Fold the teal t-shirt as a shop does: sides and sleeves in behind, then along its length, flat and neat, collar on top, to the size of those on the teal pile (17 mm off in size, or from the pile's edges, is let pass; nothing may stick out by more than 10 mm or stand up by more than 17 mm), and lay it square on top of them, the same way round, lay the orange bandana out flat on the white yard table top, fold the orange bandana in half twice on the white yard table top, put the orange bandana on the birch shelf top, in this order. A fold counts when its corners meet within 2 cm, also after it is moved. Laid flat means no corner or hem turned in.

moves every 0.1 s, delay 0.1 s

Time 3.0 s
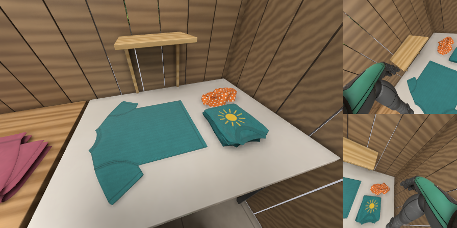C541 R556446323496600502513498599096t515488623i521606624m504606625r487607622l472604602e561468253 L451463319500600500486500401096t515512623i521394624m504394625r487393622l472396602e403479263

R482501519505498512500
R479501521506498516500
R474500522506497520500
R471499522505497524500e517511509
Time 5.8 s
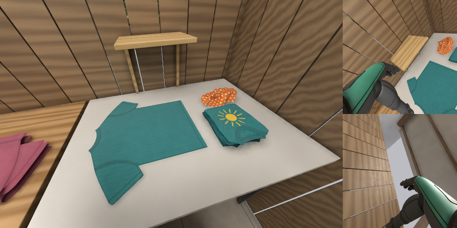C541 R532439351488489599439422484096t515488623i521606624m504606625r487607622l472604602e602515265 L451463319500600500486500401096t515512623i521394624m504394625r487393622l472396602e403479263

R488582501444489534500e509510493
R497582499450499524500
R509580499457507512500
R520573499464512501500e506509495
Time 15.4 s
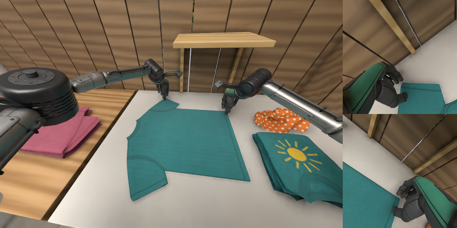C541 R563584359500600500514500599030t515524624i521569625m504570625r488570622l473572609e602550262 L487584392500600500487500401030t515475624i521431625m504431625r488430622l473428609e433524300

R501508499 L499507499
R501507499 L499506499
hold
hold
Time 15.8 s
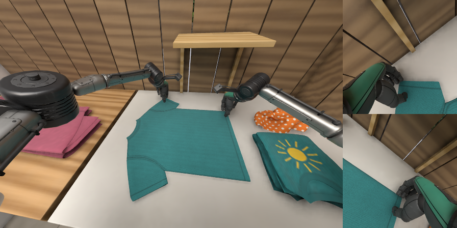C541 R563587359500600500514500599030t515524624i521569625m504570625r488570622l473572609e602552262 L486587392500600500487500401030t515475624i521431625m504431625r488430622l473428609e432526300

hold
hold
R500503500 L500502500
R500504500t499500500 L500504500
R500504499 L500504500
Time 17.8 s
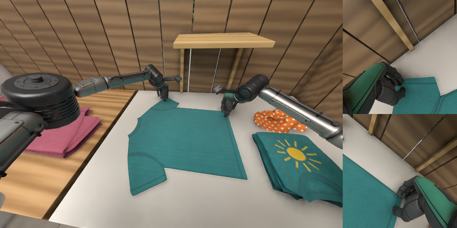C541 R563587359500600500514500599025t515526624i521567625m504565625r488567622l472568609e603552262 L486588392501600500487501401004t517457620i521441623m504435623r488435622l473434609e432527300

R500507498t500503500i500496500m500495500r500495500l500495500 Li499513496r500504500l500503500
R501507498t500503500i500496500r500495500l500495500 L499504498t503481490i500516495m500505499r500504500l500504500
R501507497t500503500i500496500m500496500r500495500l500495500 L500505498i500517494m500506499r500503500l500504500
R501506497i500496500m500496500r500495500l500495500 L500505497t503481490i499518494r500503500l500504500
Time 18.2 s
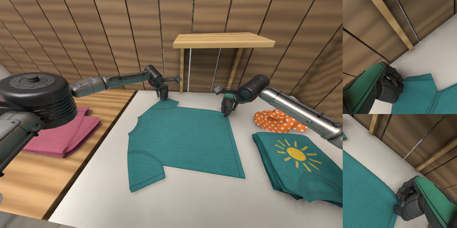C541 R563587358500600500514500599016t515530624i521562625m504560625r488561622l472562609e603552261 L486588391501600501487501401000t516452618i521439624m504442623r488440622l472438609e431526300

R501506497t500503500i500496500m500496500r500495500l500495500 L500505496t503481490i498519493m501506498r500503500l500503500
R501506497t500502501i500495500m500496500r500494500l500495500 L499505496i499520493m501506498r500503500l500503500
Rt500502501i500495500m500496500r500494500l500495500 Lt504480489i500521492m501507498r500503500
R500506498t500502501i500495500m500496501r500494500l500495500 L499506498l500502500
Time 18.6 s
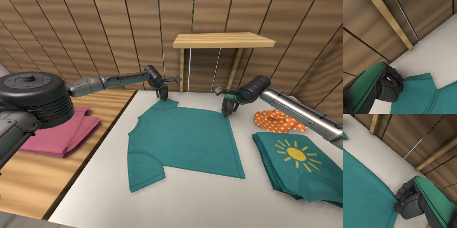C541 R563587357500600500514500599006t515534624i521557625m504555625r488554622l472556609e604552261 L486588390501600501487502401000t517451619i521439625m504443623r488444622l472442609e430526300

Rt500503500i500495500m500496500r500494500l501495500 Lt503479488i498522491m500508497r500502500l500502500
Rt500504500i500495500m500495500l501495500
Rt500504500i500494499m500495500
Rt500501500i500496499m500499500 Lt502479488i493519492m501508496r500502500l500501500
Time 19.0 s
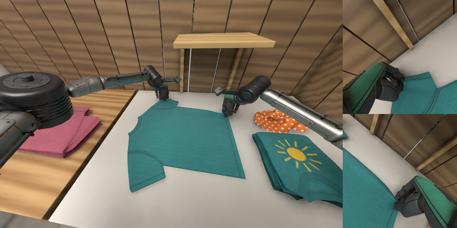C541 R563587357500600501514499599000t515536624i521553626m504551626r487547622l472550609e604552260 L486588390501600501487501401000t517449618i528443624m504445624r488446622l472444609e429526300

Rt502516494i499490496m500495497 Li492518493m501508497l500501500
R501507500t504530486i498482492m501491495 Ll500502500
Rt505539479i497477489m501488494 Lt503479488i495520492
Rm501489494 Li496521491m500509496r500501500
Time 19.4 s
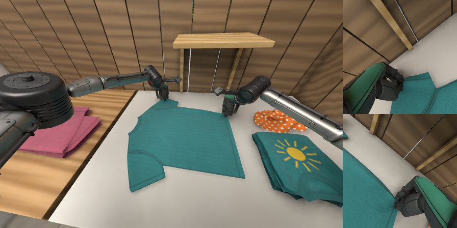C541 R563587357500600501514500599000t515538624i521551626m504549625r488547622l473548609e604552261 L486588390501600501486501401000t516449619i524442625m504445624r488448622l472446609e429526300

R500505501 L500504499t503478487
R500504500 L501499498m501510495r500502500l500501500
R500501500t505537480 L499492498499500501500
R500498499m500489494e502495500 L499483496t504479487i494520491e496487498
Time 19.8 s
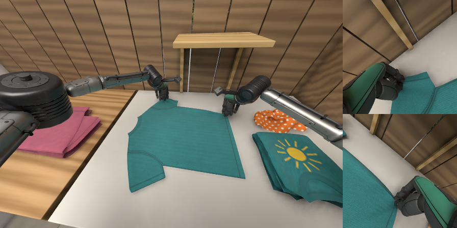C541 R563587356500600500514500599000t516540624i522551626m505549625r488547622l473548609e604552260 L486587389500600501487501401000t516448619i526444625m503444624r488449622l472447609e429525299

R500495498 L499475492
R500491497i496476488 L498472487
R500490495 L497473483i497523490l501501500
R499491494 L496475480
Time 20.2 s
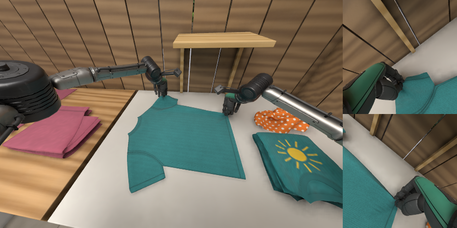C541 R562585355500600500514500599000t515542623i522552626m502548625r488547622l473548609e605551260 L485578385500600501486501401000t515448619i522442626m504444625r488450622l472447609e425520298

R498493493 L496477479
R498493493 L497479477i498523489m501511495
R498494493 L496481476
R498494492 L496482474e483487490
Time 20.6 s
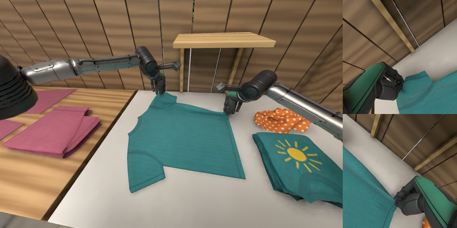C541 R562582353500600500514500599000t515542623i522552626m502548625r488547622l473548609e606550259 L484569376500600501486501401000t515448619i522442626m504444625r488450622l473448609e418515295

R498495492 L496485475
R499496492 L497489478
R499498495 L498493485
hold
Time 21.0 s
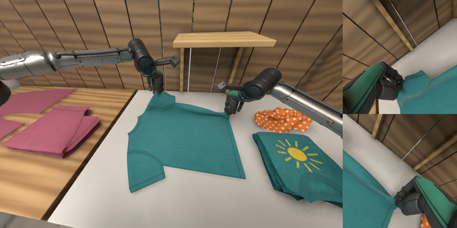C541 R561580349500600500514500599000t515542623i522552626m502548625r488547622l473548609e607549258 L482563367500600501486501401000t515448619i522442626m503444625r488450622l473448609e411510290

L499499498
R500500500
hold
hold
hold
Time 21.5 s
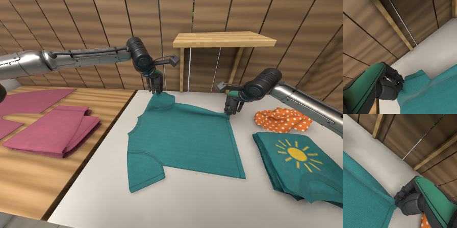C541 R561580349500600500514500599000t515542623i522552626m502548625r488547622l473548609e607549257 L482562366500600500486500401000t515448619i522442626m503444625r488450622l473448609e410510290

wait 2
R500499497502500500500 L499499493501500499500
R500498495504500499500 L498498486504500499500
R500497492507500499500 L495497477506500499500
R499496490508500499500 L494498471508500499500
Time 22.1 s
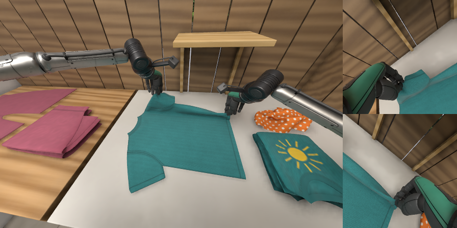C541 R561579348501600504514496599000t515542623i522552626m502548625r488547622l473548609e608549256 L482562362501600504486504401000t515448619i522442626m503444625r488450622l473448609e408510288

R499498489509500499500 L494501469509500499500e477500484
R499500489509500499500 L495504469509500499500e478501484
R499502489509500498500 L495509470509500499500e480504486
R498503488509500499500 L495515470508500499500t505478486
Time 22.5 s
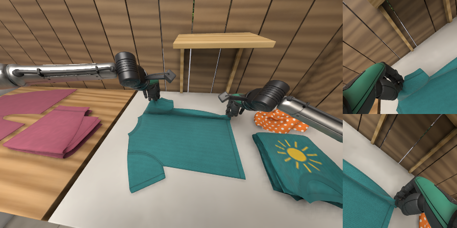C541 R561579345502599516514484598000t515542623i522552626m502548625r488547622l473548609e612550250 L480563351502599517487517402000t515448619i522442626m503444625r488450622l473448609e399511282

R498502489509500499500 L496519472508500499500
R499503489509500499500 L496520474509500499500
R499505490509500498500 L497522476509500499500
R498505490509500499500 L497523478509500498500
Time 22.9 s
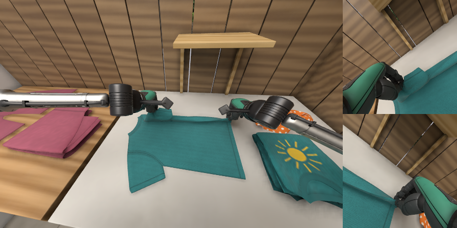C541 R560580341504596529513471595000t515542623i522552626m502548625r488547622l473548609e615552244 L478570341504596529487529405000t515448619i522442626m503444625r488450622l473448609e392515278

R499506491509500499500 L497523481508500498500
R499506492507500499500 L498521484507501499500e497512498
R499505495506500499500 L499517489506500500500e499509501
R499503497 L500513492504500500500e501506502
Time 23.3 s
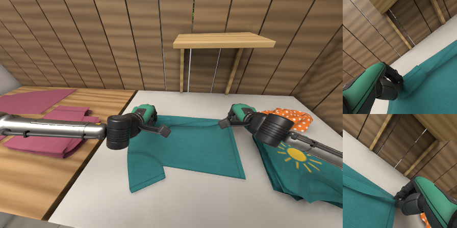C541 R560582338506592539513460591000t515542623i522552626m502548625r488547622l473548609e617553239 L477579334505592539487540409000t515448619i522442626m503444625r488450622l473448609e390522276

R500502498502500500500 L499508496
hold
L500500500
hold
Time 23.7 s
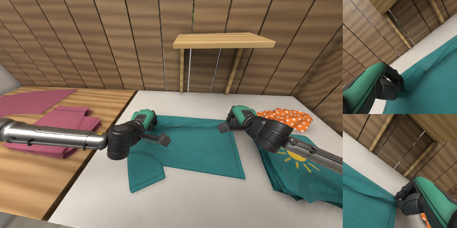C541 R560583337506591542512458590000t515542623i522552626m502548625r488547622l473548609e618554237 L477582332505591542488542410000t515448619i522442626m503444625r488450622l473448609e390524277

hold
R500500500
hold
Rt504529484i497479490m503492495r500503500l499503500 Lt504483490i498519491m501508496r500498500l499498500
R500501499499500500500t502509495i499498498m502507500r499510501l498511501 L500500498t502502500i499505497m501498499r500491500l498491501
R500501498498500500500t500486501i499513500m501519501r499520501l499522501 L499501497498500500500t500523505i499491499m501488501r500481500l498484501
R500501497497500500500t500479502i499517499m500521500r500521500l500518500 L499502496497500500500t500530506i499487500m501486501r500484500l499483500
